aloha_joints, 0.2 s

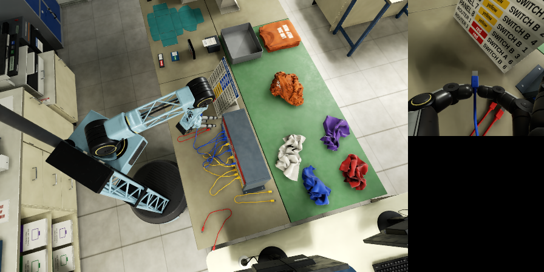R joints 38 80 10 119 -19 -58 58, 607 -178 92, 71 -2 -71, 9 -99 11, 6, tips 0 -18 158, 30 123 159, 0 12 160, -30 126 155. Torso joints 850. Camera -26 -639 1659, 30 22 -93, 48 -88 -5
[0.666, 1.404, 0.175, 2.083, -0.333, -1.014, 1.015, 0.04, 0.000, -0.018, 0.158, 0.030, 0.123, 0.159, 0.000, 0.012, 0.160, -0.030, 0.126, 0.155, 0.850]

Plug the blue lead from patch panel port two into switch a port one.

[0.680, 1.384, 0.211, 2.142, -0.186, -1.079, 1.036, 0.00, 0.000, -0.011, 0.153, 0.030, 0.123, 0.158, 0.000, 0.001, 0.154, -0.030, 0.127, 0.155, 0.850]
